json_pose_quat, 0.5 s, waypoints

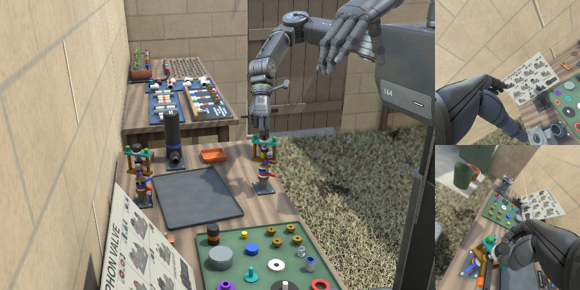R 443 -211 1051, -2 -2 -100, 43 90 -2, 20, tips 12 23 104, 21 56 105, 5 54 105, -8 34 48, -18 35 43. L 541 339 1389, 0 0 -100, -100 0 0, 81, tips 13 10 103, 18 -89 104, 3 -90 105, -11 -90 102, -24 -88 86. Base. Camera 904 849 1522, -26 -88 -40, -96 29 -3
{"right": {"position": [0.443, -0.211, 1.051], "rotation": [0.006, -0.223, -0.975, 0.011], "gripper": 0.020, "thumb": [0.012, 0.023, 0.104], "index": [0.021, 0.056, 0.105], "middle": [0.005, 0.054, 0.105], "ring": [-0.008, 0.034, 0.048], "little": [-0.018, 0.035, 0.043]}, "left": {"position": [0.541, 0.339, 1.389], "rotation": [0.001, 0.707, -0.707, -0.001], "gripper": 0.081, "thumb": [0.013, 0.010, 0.103], "index": [0.018, -0.089, 0.104], "middle": [0.003, -0.090, 0.105], "ring": [-0.011, -0.090, 0.102], "little": [-0.024, -0.088, 0.086]}, "base": [0.000, 0.000, 0.000]}

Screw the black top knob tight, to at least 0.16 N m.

{"right": {"position": [0.445, -0.210, 1.051], "rotation": [0.003, -0.716, -0.698, 0.000], "gripper": 0.006, "thumb": [0.016, 0.041, 0.099], "index": [0.018, 0.047, 0.102], "middle": [0.005, 0.047, 0.103]}, "left": {"position": [0.542, 0.339, 1.389], "rotation": [0.000, 0.707, -0.707, -0.001]}}
